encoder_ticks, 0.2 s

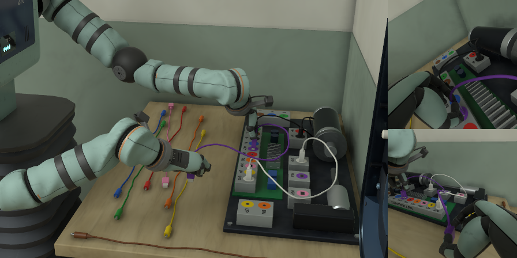R joints 16 14 -14 104 56 -71 56, 485 -76 931, 0 68 -74, 100 0 1, 5, tips 15 26 90, 15 50 92, 5 38 53. L joints 55 -1 -11 48 14 -120 156, 607 169 911, 26 0 -96, 0 -100 0, 0, tips 15 -31 90, 16 -47 91, 6 -36 62. Torso joints 331. Base. Camera 651 -1099 1484, -14 90 -40, 99 16 1
2234,2213,1890,3229,2686,1236,2684,5,15,26,90,15,50,92,5,38,53,2670,2033,1924,2590,2213,685,3818,0,15,-31,90,16,-47,91,6,-36,62,331,0,0,2048

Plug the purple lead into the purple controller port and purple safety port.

2234,2213,1890,3229,2685,1237,2683,0,17,45,80,19,33,80,5,38,53,2670,2033,1923,2590,2213,685,3819,0,15,-30,91,15,-49,92,6,-36,61,331,0,0,2048
